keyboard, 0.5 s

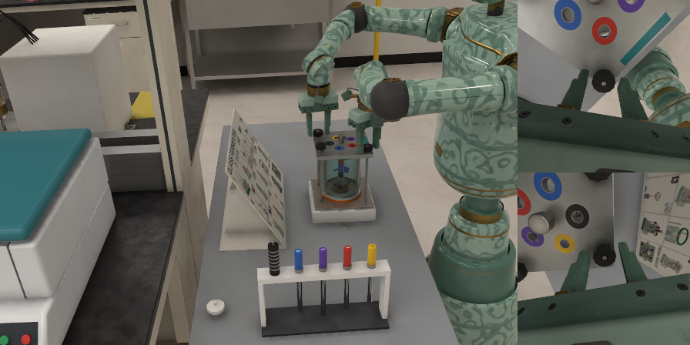R 137 737 1518, 0 100 0, -99 0 -15, 42. L 267 738 1403, 0 100 1, 90 0 44, 42. Base. Camera 982, -3 50 87, 100 6 0

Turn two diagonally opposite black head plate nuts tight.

R> q57 L> d1 q56 l1
